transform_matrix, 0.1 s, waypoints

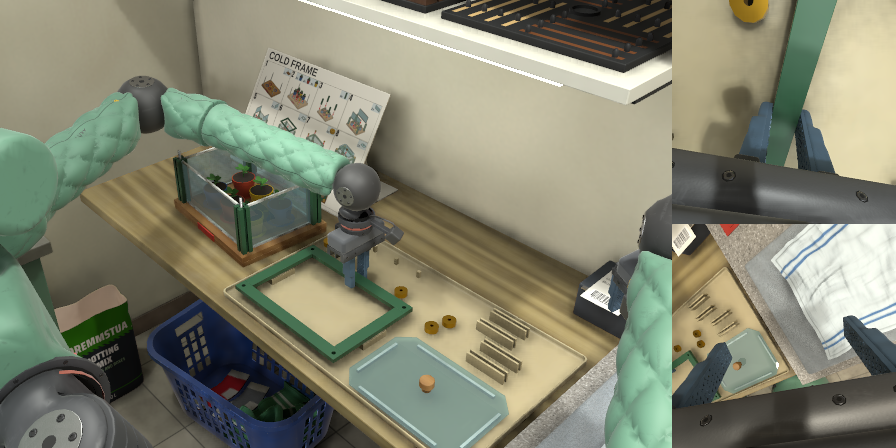R 679 -558 308, 31 14 -94, -27 -94 -23, 110. L 731 39 27, 0 0 -100, -100 -6 0, 23. Base. Camera -43 -835 920, 53 64 -55, 77 -64 0
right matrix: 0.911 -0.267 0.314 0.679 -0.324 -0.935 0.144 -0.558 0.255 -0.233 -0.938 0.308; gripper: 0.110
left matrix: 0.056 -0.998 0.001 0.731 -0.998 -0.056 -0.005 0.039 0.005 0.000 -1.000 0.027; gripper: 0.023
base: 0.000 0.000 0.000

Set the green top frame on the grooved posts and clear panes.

right matrix: 0.911 -0.267 0.314 0.679 -0.324 -0.935 0.144 -0.559 0.255 -0.233 -0.938 0.308
left matrix: 0.056 -0.998 -0.001 0.731 -0.998 -0.056 0.004 0.042 -0.004 0.001 -1.000 0.095; gripper: 0.000
